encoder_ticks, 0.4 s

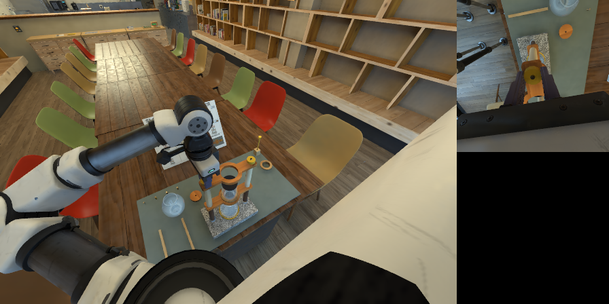R joints -43 93 65 138 69 104 170, 505 -125 1063, 0 0 -100, 100 3 0, 27. Torso joints 673. Base. Head -32 46. Camera 238 -42 1465, 59 -37 -72, -53 -85 0
1562,3104,2787,3620,2831,3236,3978,27,673,0,0,2048,1685,2573

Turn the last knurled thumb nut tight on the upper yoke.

1561,3106,2788,3621,2832,3233,3968,39,673,0,0,2048,1685,2573
